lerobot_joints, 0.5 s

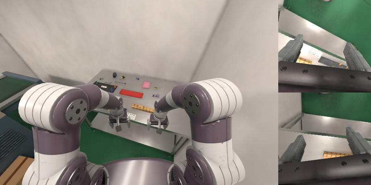R joints -14 6 18 127 0 29 14, 328 -123 283, 0 0 -100, 0 100 0, 94. L joints -17 3 19 123 0 36 17, 333 108 307, 0 0 -100, 0 100 0, 94. Torso joints 864. Base. Camera 24 -2 895, 72 -2 -69, -2 -100 0
{"right_j1.pos": -13.8, "right_j2.pos": 6.0, "right_j3.pos": 18.2, "right_j4.pos": 126.8, "right_j5.pos": 0.0, "right_j6.pos": 29.0, "right_j7.pos": 13.8, "right_grip.pos": 100, "left_j1.pos": -16.6, "left_j2.pos": 2.6, "left_j3.pos": 19.3, "left_j4.pos": 122.5, "left_j5.pos": 0.0, "left_j6.pos": 35.6, "left_j7.pos": 16.6, "left_grip.pos": 100, "t1.pos": 864.5, "forward.pos": 0.0, "left.pos": 0.0, "turn_left.pos": 0.0}

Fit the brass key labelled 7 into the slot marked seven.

{"right_j1.pos": -14.0, "right_j2.pos": 6.6, "right_j3.pos": 18.1, "right_j4.pos": 126.1, "right_j5.pos": -0.1, "right_j6.pos": 29.5, "right_j7.pos": 14.1, "right_grip.pos": 100, "left_j1.pos": -16.0, "left_j2.pos": 3.2, "left_j3.pos": 19.2, "left_j4.pos": 122.0, "left_j5.pos": 0.2, "left_j6.pos": 35.8, "left_j7.pos": 15.8, "left_grip.pos": 100, "t1.pos": 864.5, "forward.pos": 20.5, "left.pos": 10.7, "turn_left.pos": 1.3}
